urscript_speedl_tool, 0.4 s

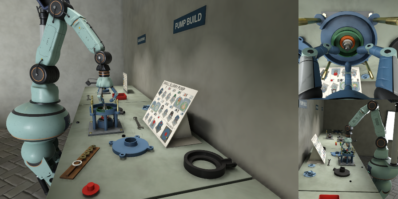R -251 252 1052, 0 100 0, 25 -1 97, 46, tips 0 -31 133, 27 15 133, -27 15 133. Base. Camera 1258, 0 22 98, 100 -1 0

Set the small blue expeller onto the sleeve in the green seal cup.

speedl(in_tool([-0.104, 0.143, -0.109, 0.01, -0.01, 0.12]), a=5)
rq_move(172)
set_thumb([0.000, 0.000, 0.000])
set_index([0.000, 0.000, 0.000])
set_middle([0.000, 0.000, 0.000])
set_base([0.000, 0.000, 0.000])
